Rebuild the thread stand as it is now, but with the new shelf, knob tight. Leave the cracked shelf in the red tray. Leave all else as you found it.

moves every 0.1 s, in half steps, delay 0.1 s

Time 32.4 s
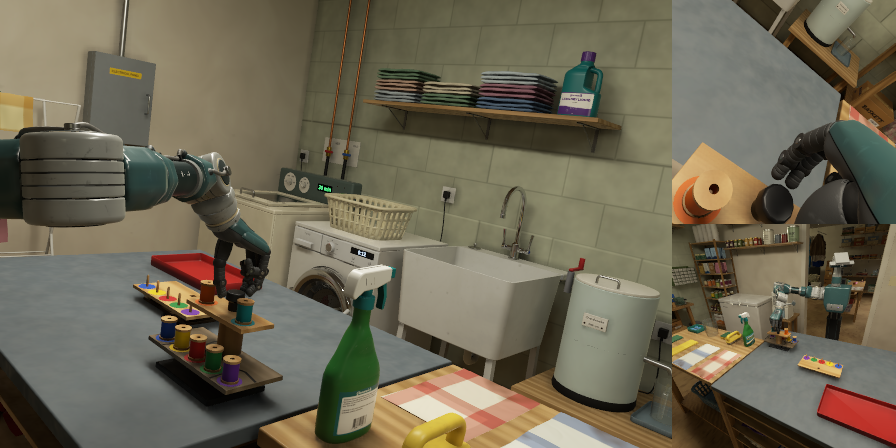C510 R466570497499600500576500565039t515520625i524573625m506574625r490540566l478539560e434518398

R498498502498614500500
R498498500498618500500e515466604
R498500498498618500500e509466610
R498498498498618500500
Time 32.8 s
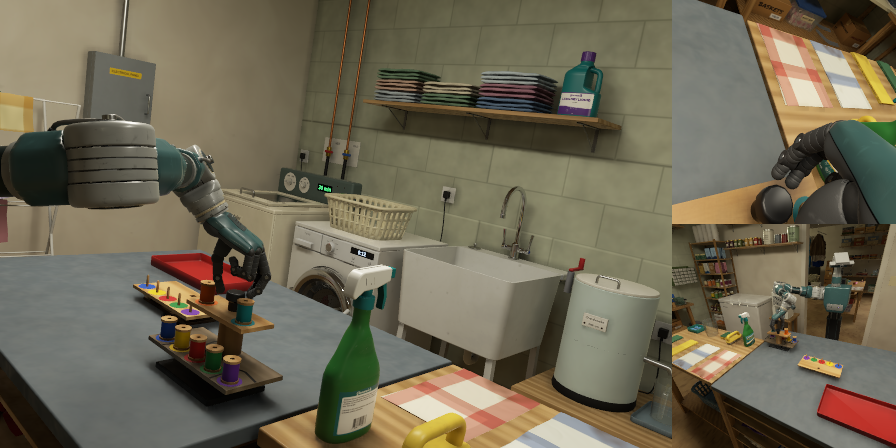C510 R467570498499600501600501504039t515520625i524573625m506574625r490540566l478539560e438514415

R498500498498618500500e499484606
R498508498498618502500e493484602
R496510500498604500500e486480590
R496506500498564500500e490488554
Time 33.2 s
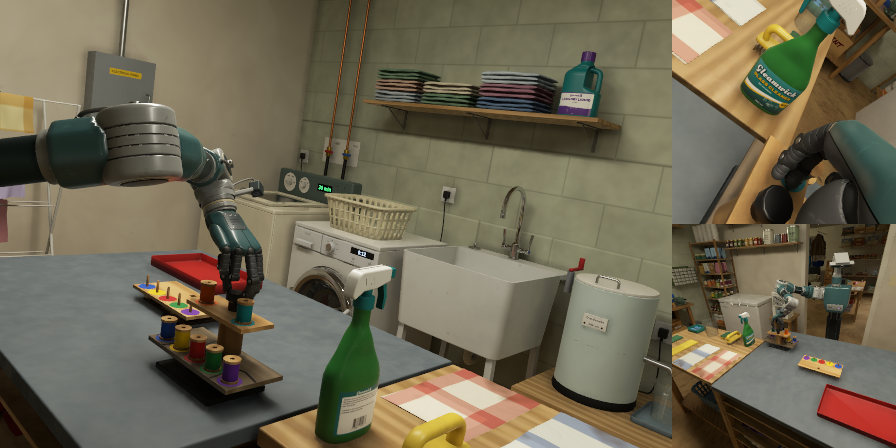C510 R467570497500600501572501430039t515520625i524573625m506574625r490540566l478539560e438509435

hold
hold
hold
hold
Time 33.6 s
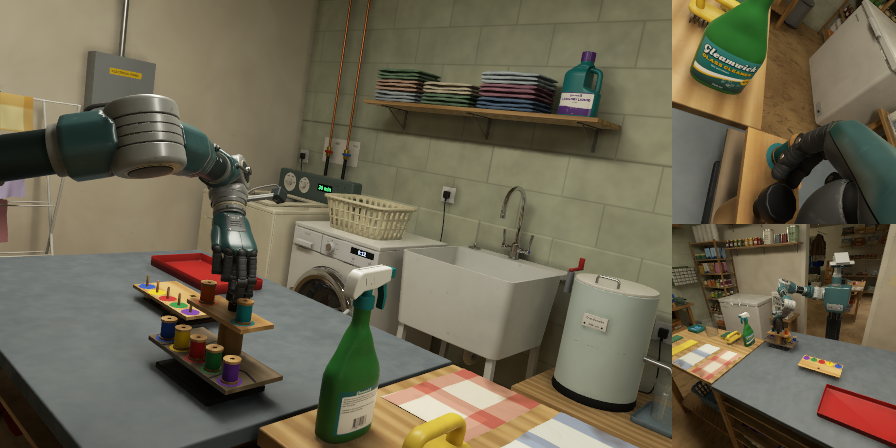C510 R467572497500600500540500409039t515520625i524573625m506573625r490540566l478539560e436507442

hold
hold
hold
R496500500500496500500t500503500i500498500m500497500
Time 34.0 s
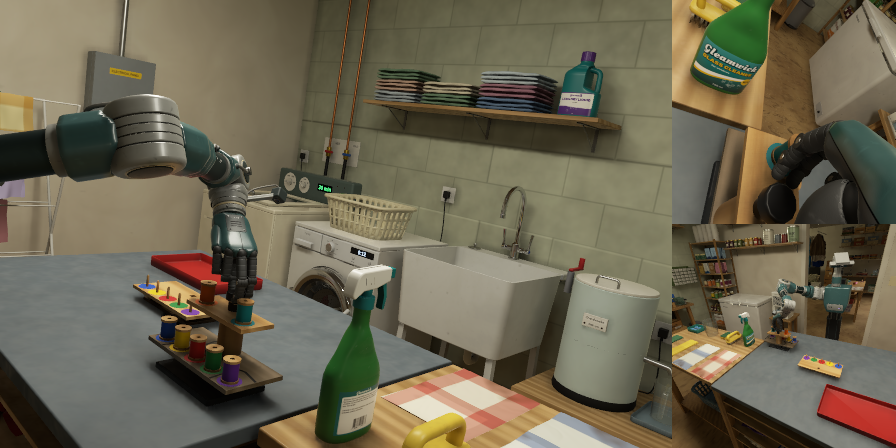C510 R467572498500600500541500409039t515520625i524573625m506573625r490540566l478539560e436507442

R496500500500486500500t500509500i500492500m500492500
R496498500500450500500t500503500i500499500m500499500
R496498500500412500500t501507498i500497499m500497499r500500499l501500499e502488438
R496498498500388500500t501511497i499496499m500495498r500500497l501500497
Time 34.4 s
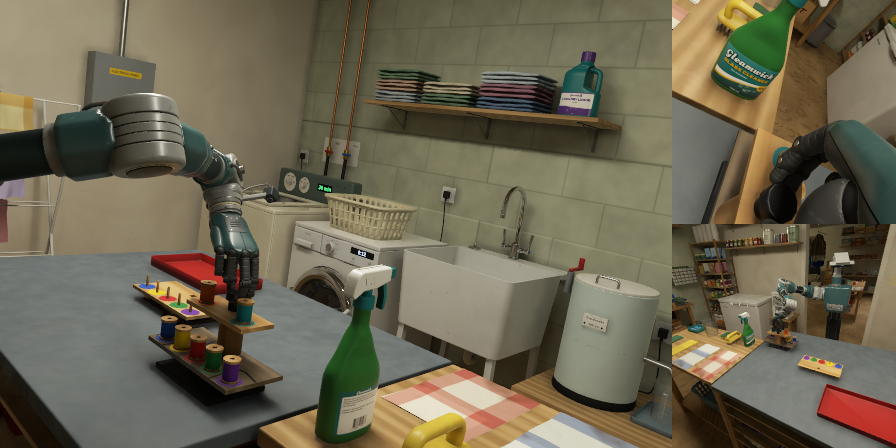C510 R467572498500600500560500420030t515525625i524569625m506570626r490540566l478539560e437507439

R496498498500384500500t501514497i499493499m500493498
R496498500500384500500r500500497l501500497e499514394
R496498500502384500500t498512497r500500497l501501497
R496500500502384500500e489532392
